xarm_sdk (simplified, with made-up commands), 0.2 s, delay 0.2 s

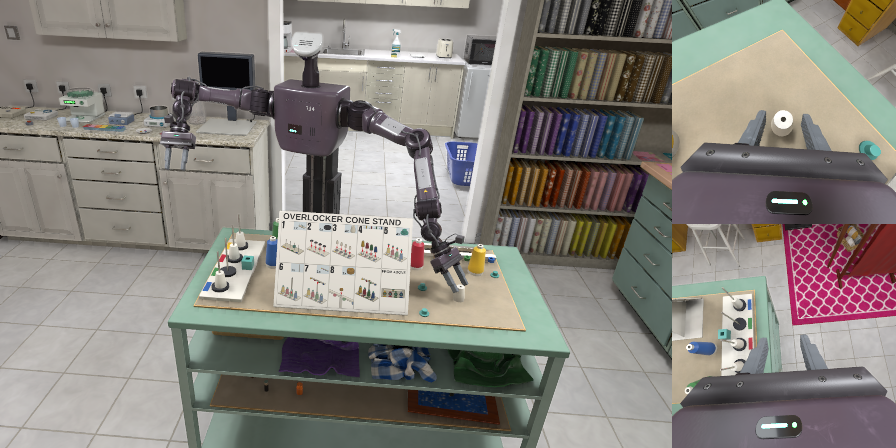R 605 -290 1160, 55 15 -82, 26 -97 0, 46. L 506 739 863, 28 61 -74, 91 -42 0, 51. Base. Camera 1969 773 1808, -84 -28 -46, -33 94 4
right.set_servo_cartesian([605.0, -289.9, 1159.7, 180.0, -35.1, 15.0])
right.set_gripper_position(356)
left.set_servo_cartesian([505.6, 739.4, 862.5, -179.7, -41.9, 65.0])
left.set_gripper_position(393)
base.move(0.0, 0.0, 0.0)

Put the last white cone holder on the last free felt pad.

right.set_servo_cartesian([605.2, -289.8, 1159.6, 180.0, -35.1, 14.9])
left.set_servo_cartesian([505.5, 739.1, 849.2, -179.7, -41.9, 65.1])
